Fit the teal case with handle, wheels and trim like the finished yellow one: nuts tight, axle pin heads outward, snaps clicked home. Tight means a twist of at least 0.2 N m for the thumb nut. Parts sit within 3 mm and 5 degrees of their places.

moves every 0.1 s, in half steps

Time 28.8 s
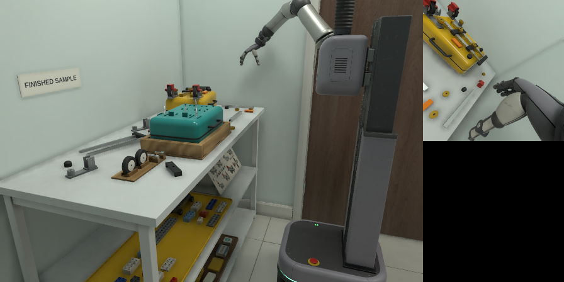C518 R553531705500600500406500534080t513490603i518589604m503590605r489590602e602463635

R500498498
R499500496
R496504489496498499500
R487510473492492501500
R478518455486486501500e508502510
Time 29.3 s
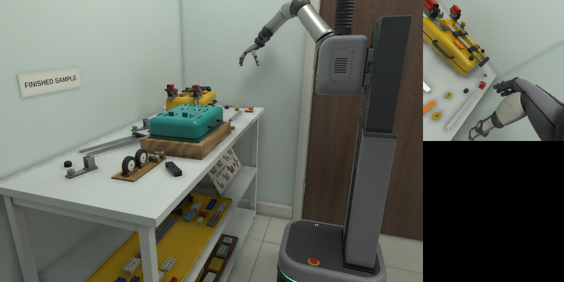C518 R552532703500600498405501533080t513490603i518589604m503590605r489590602e602463635

R467526433479480502500e514502515
R459530411473476501500e517504517
R453532388467470500500e519506520
R451530365462464497500e518508522
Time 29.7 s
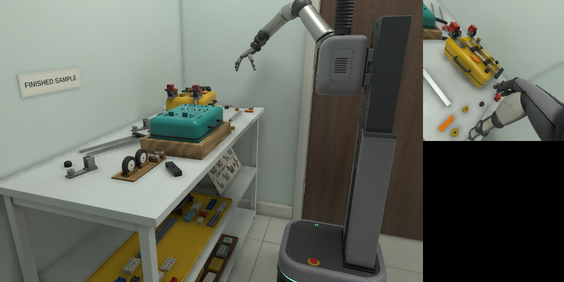C518 R546537690501599484402504520080t513490603i518589604m503590605r489590602e604463637

R457528346457462492500e520512526
R468526328452460483500e517514528
R485524314452460473500e517516529
R502520309456462462500e515518529
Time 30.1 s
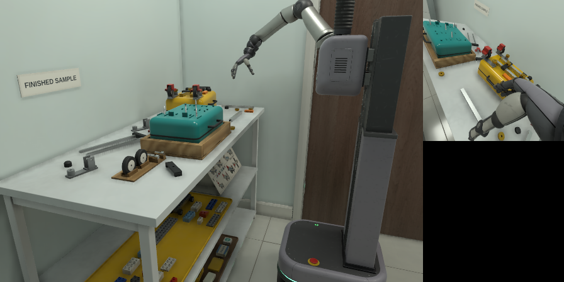C518 R540543658518589458402516492080t513490603i518589604m503590605r489590602e607465641

R521514315468466452500e513520529
R537508330484470444500e513522527
R545502354500474445500e511522526
R544494378515480450500e511522526
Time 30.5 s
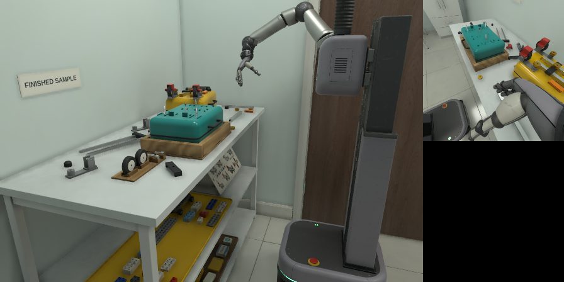C518 R546544633548576455412540474080t513490603i518589604m503590605r489590602e609468645

R536486401531486463500e512522524
R526478423543494477500e514522523
R512470443550502493500e516520523
R497460461553510508500e516520521
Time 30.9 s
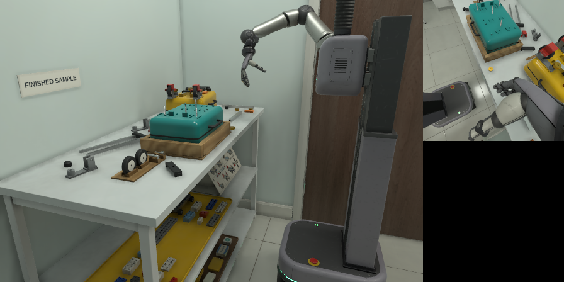C518 R551541619563573474422559480080t513490603i518589604m503590605r489590602e611472649

R483450472555518524500e518518522
R471442481550524538500e519516520
R464432485544530547500e519516518
R461426491535532553500e520514516
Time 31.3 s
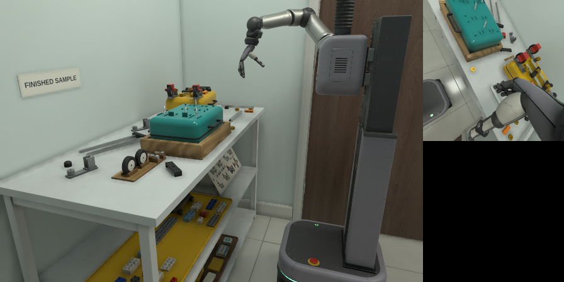C518 R547533616547588491412547505080t513490603i518589604m503590605r489590602e614474652

R463420493528532556500e518514513
R464420496521530555500e516512513
R470426495513526549500e514510511
R476436496509520542500e511508508
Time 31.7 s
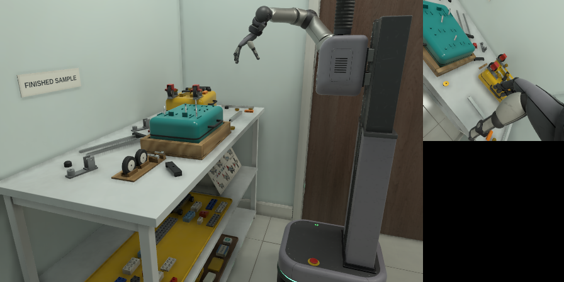C518 R540519615513599498405513528080t513490603i518589604m503590605r489590602e617476654

R485448495506516534500e509506506
R491464496504510523500e507504505
R494480497
hold
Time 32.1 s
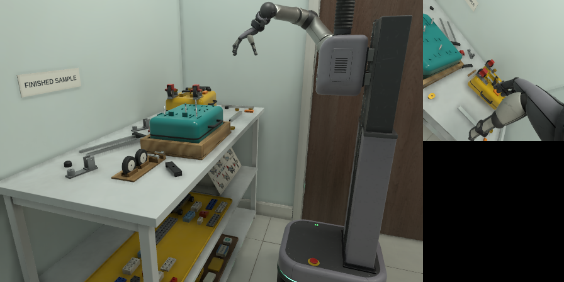C518 R537513615500600500406500533080t513490603i518589604m503590605r489590602e618477655

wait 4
R501498496
hold
hold
R501500496
R501512496e500514500
R498528498e500532500
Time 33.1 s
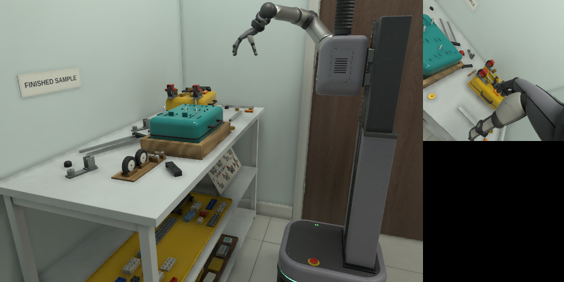C518 R538514615500600500406500533080t513490603i518589604m503590605r489590602e618477655

R498548498e500548500
R498560498e502556502
R500564498e502558502
R500560498e502558502
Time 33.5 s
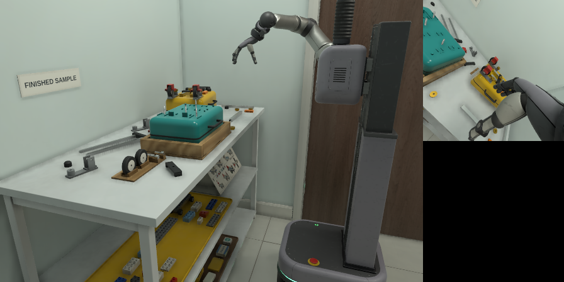C518 R537524615500600500406500533080t513490603i518589604m503590605r489590602e618486655

R500558498e502556502
R500552498e502554500
R500544498e500552498
R498528498e500542498
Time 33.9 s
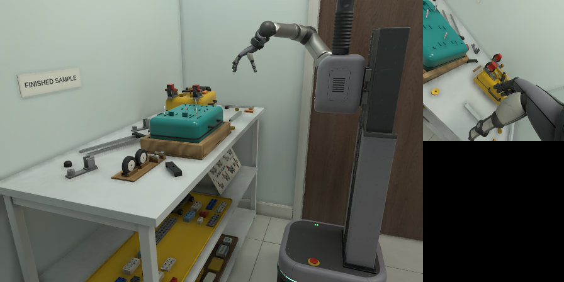C518 R537532615500600500406500533080t513490603i518589604m503590605r489590602e618495655

hold
R501504496
hold
hold
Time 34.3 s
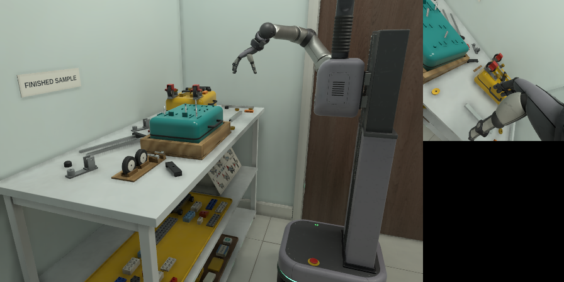C518 R537534615500600500406500533080t513490603i518589604m503590605r489590602e618498655

hold
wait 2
Ri501500500r500491501
Rm501500500r500464495
Ri502500500m502500500r502447473
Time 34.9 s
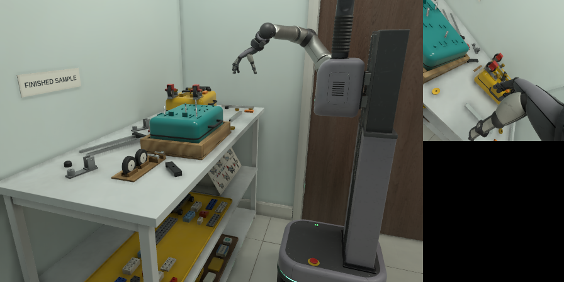C518 R537534615500600500406500533080t513490603i518589604m504590605r489575603e618498655

Rr502458456
Rr502482464
Rr501497482
Rr500499494
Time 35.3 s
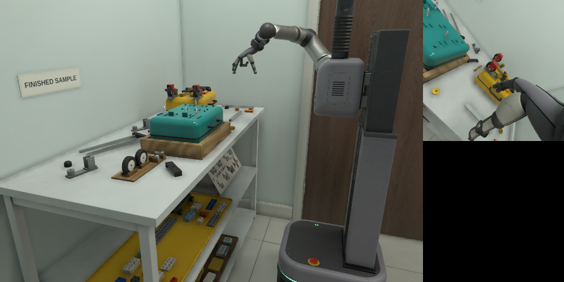C518 R537534615500600500406500533080t513489603i520589604m505590605r492534559e618498655

Rt500501500i500499500m500499500r500500496
R499510506t500509501i500488501m500491500
R496526520498500502500t500512501i500485501m500488500
R493554541496500501500t500514501i500487500m500488500r500500499
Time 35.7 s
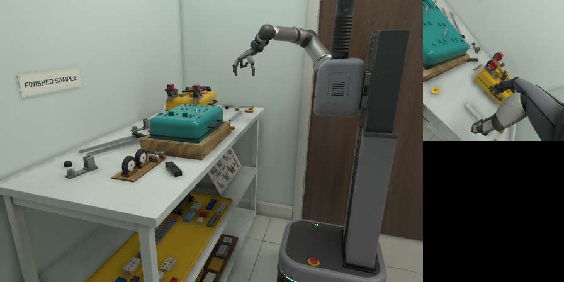C518 R537536617500600500406500533066t513499604i520576605m505580605r491534556e619499656

R489580561495500503500t500513500i500489500m500488500
R486604579493502503500t500512500i500488500m500488500
R484618589493502503500t500511500i500495500m500488500
R485626593493500503500t500505500i500495500m500495500
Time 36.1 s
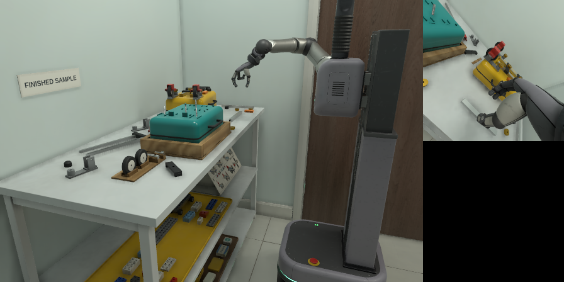C518 R535553630499600496406500534039t513514605i520565605m505565605r491534555e623508661

R485628595493500503500t500503500m500496500
R486622591493500503500t500504499i500497499m500497499e522568522
R487612583493500503500t501519496i499490498m500490497r500500498
R490594569495500503500t500507499i500496499m500496499r500500499
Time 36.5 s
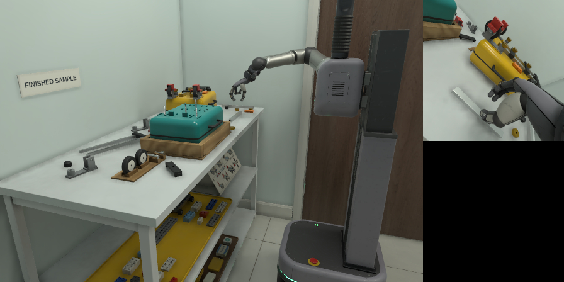C518 R532573645497600491406500533021t513525603i519558604m505558604r491534554e626519665

R492574555t500496501i500503501m500502501r500500501
R496548536498502502500
Rr500500501
Rt500497500
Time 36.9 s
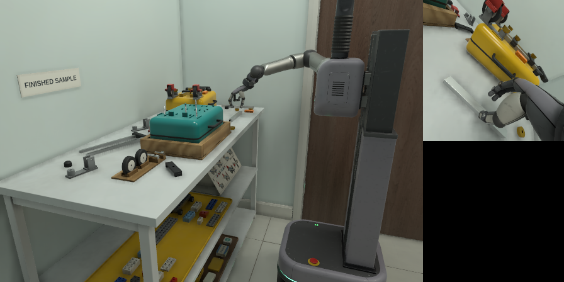C518 R531582651497599490406500534032t513517604i520562605m505562605r491534556e627523666

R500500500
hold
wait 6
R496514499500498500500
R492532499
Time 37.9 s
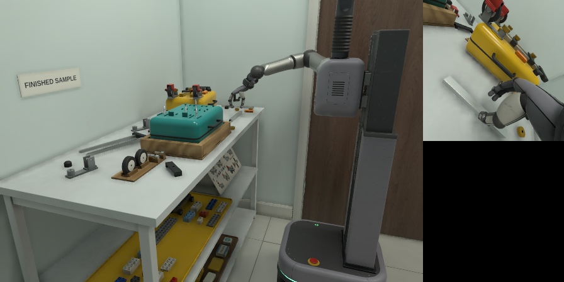C518 R531582651496599490406500534034t513516604i520563605m505562605r491534556e626523666

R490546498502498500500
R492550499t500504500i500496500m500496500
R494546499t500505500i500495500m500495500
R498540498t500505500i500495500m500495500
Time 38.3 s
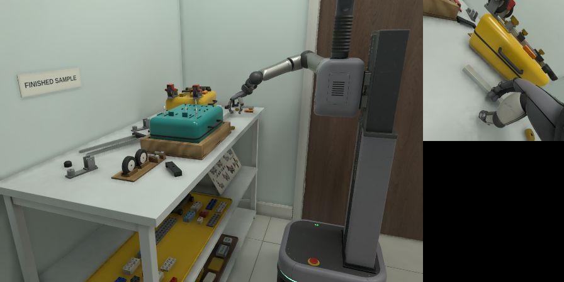C518 R530590651496599490406500533028t513519604i520559605m505559605r491534556e623524666

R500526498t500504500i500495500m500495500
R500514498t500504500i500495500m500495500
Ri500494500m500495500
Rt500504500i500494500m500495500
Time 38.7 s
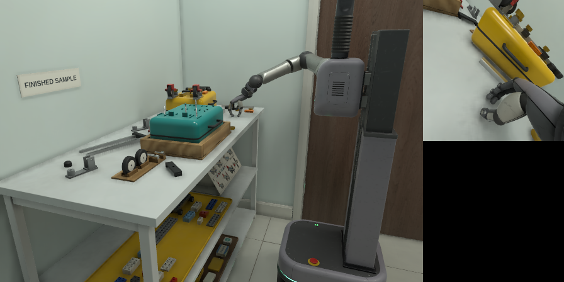C518 R530593651496599490406500533017t513524604i520553606m505553605r491534556e622525666

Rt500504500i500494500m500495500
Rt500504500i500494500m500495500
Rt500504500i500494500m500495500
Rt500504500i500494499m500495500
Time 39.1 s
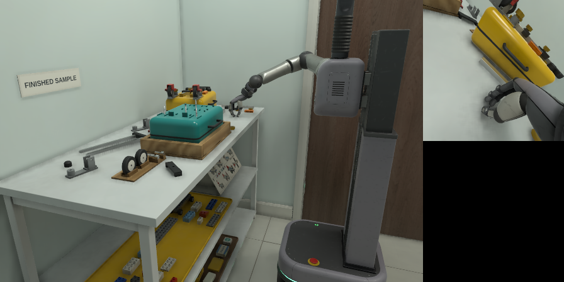C518 R530593651496599490406500533006t513528604i520546606m505547605r491534556e622525666

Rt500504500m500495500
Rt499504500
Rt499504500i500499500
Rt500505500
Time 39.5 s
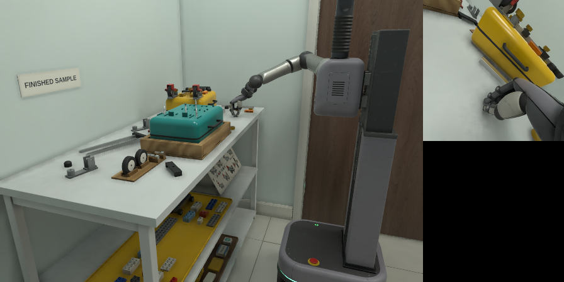C518 R530593651496599490406500533000t512533605i520542605m505542605r491534556e622525666

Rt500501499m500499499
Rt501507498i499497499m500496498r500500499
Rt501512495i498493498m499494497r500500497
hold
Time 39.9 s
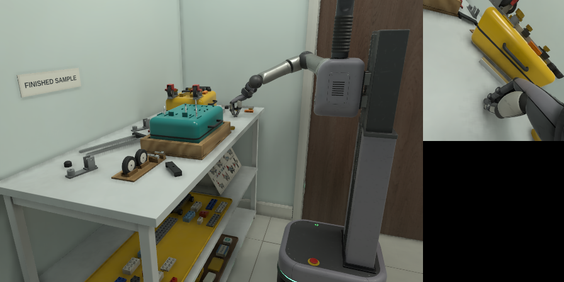C518 R530593651496599490406500533000t513536604i520541605m505541605r491534554e622525666

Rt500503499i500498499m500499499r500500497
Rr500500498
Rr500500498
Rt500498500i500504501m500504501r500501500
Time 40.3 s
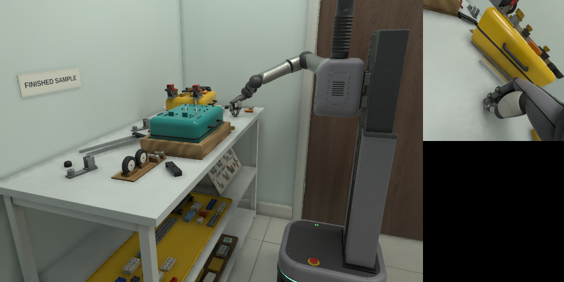C518 R530593651496599490406500533000t512535604i520541605m505542605r492534551e622525666

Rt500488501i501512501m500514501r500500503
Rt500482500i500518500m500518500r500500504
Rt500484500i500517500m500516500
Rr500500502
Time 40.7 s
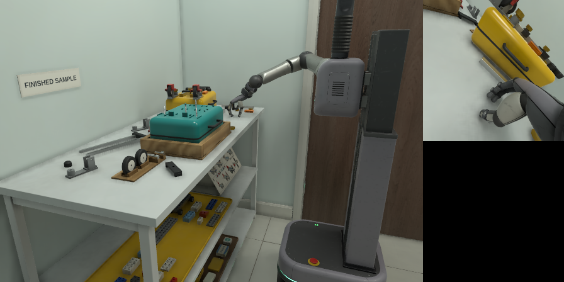C518 R530593651496599490406500533029t512518604i520560606m505560605r492534555e622525666

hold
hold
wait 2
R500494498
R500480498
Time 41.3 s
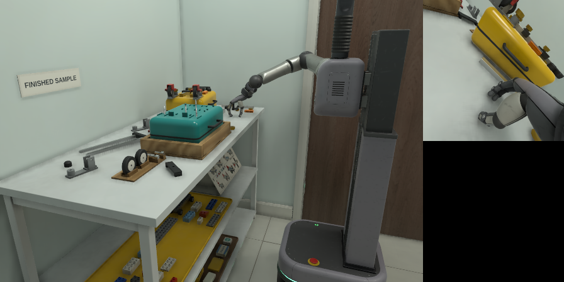C518 R530593651496599490406500533034t512516604i520563606m505562605r492534556e622525666

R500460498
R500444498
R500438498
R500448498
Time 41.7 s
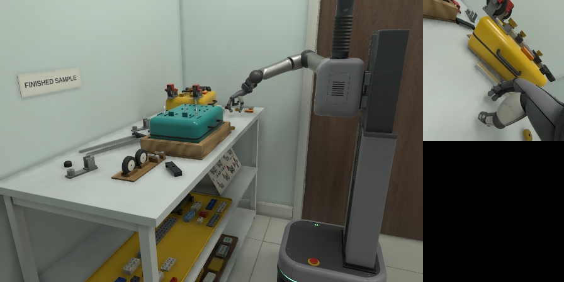C518 R530586651496599490406500533034t512516604i520563606m505562605r492534556e624523666

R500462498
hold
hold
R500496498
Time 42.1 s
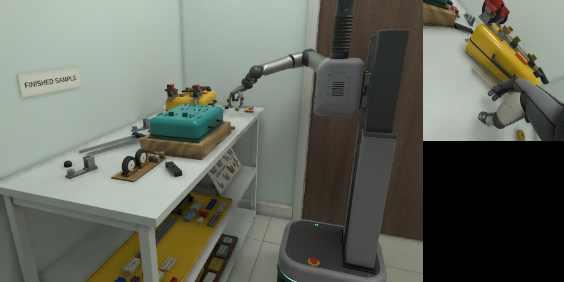C518 R530581651496599490406500533034t512516604i520563606m505562605r492534556e625522666

hold
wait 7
R488500520504498503500t500502500i499497499m500499499
R476500544507496507500t501508499i499494499m500496499r500500499
R463502569512494510500t500502500i500498500m500499500r500500499
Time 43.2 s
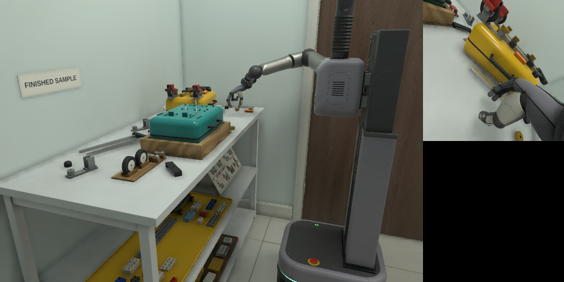C518 R529581653496600491406499533032t513517604i520561605m505562605r492534556e624522666

R454502583514494513500t500507499i500496500m500497500r500500499
R451502591516494513500t500501500i500499500m500499500r500500501e472512499
R451502591516494515500t500498501i500501500r500500501e470514499
R457502580514494513500
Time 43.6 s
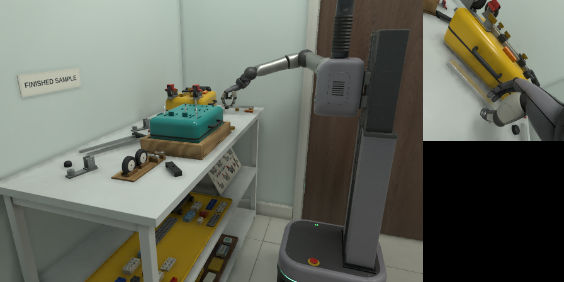C518 R520582669488599499405489528024t513521604i520558605m505559605r492534556e620523665

R466502563512496512500
R479500539m500501501
hold
hold
